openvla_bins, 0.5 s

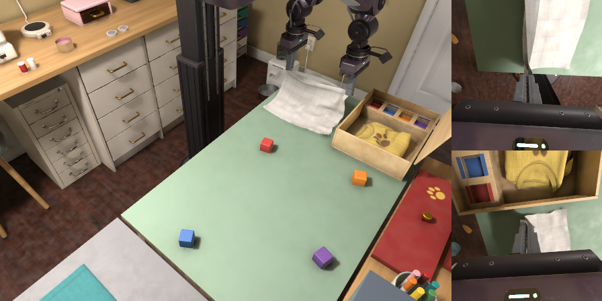R 413 -198 1072, 7 75 66, -67 52 -52, 2. L 235 -311 1183, 0 71 71, -67 52 -53, 2. Base. Camera 759, -1 -70 -72

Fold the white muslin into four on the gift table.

132 132 138 130 130 126 0 132 132 139 129 128 127 0 128 128 128
